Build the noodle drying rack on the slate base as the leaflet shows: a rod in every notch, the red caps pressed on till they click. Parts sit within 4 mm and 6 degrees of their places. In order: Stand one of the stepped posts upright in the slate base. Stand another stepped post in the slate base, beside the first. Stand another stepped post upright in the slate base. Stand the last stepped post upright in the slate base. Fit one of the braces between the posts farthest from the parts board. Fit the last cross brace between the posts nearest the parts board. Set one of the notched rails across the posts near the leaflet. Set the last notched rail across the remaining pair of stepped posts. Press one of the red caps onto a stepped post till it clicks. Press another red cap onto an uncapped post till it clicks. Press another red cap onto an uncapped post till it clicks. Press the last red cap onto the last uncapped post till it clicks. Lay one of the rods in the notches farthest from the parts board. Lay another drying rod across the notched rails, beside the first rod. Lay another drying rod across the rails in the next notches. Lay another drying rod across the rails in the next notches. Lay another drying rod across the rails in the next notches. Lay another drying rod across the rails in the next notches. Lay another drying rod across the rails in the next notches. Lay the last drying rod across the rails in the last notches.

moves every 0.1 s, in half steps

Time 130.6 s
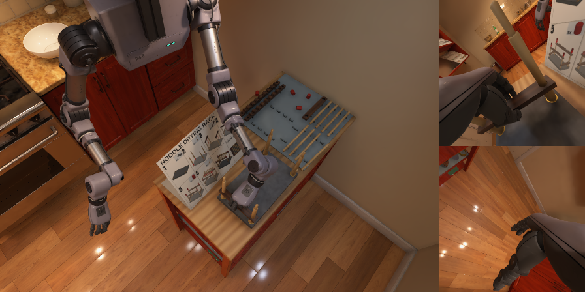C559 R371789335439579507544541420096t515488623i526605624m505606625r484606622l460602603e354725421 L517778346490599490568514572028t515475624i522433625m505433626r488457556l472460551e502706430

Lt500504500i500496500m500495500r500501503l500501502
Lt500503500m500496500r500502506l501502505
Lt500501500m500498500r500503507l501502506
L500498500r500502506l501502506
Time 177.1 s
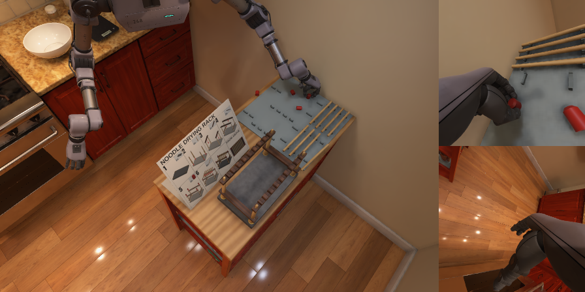C559 R332789409445579526516541410096t515488623i526605624m505606625r484606622l460602603e343725496 L623793504500600501400500497019t515471624i522437625m505437625r489460566l473462559e543705550

Li500505500m500505500
Lt500499500i500501500m500501500
Lt501487496i500505498m500506497r500500498l500500499
Lt503475491i499510496m500511494r500500497l500500497
L500498500t504468486i499515494m500515492
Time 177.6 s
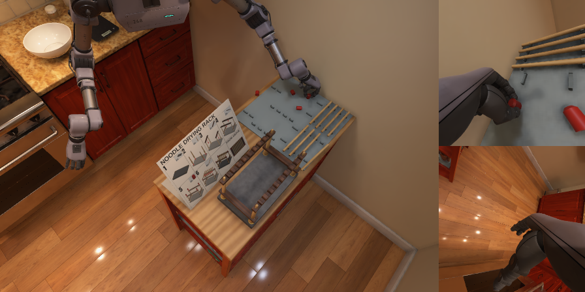C559 R332789409445579526516541410096t515488623i526605624m505606625r484606622l460602603e343725496 L623793504500600501400500497014t515468624i522440625m505440625r489460565l473462558e543705550

L500482500r500500497
L500466500t502477491i499512496m500513494r500500497l500500498
L495462494t502480493i499511497m500512495l500500498
L488464481r500500497l500500498
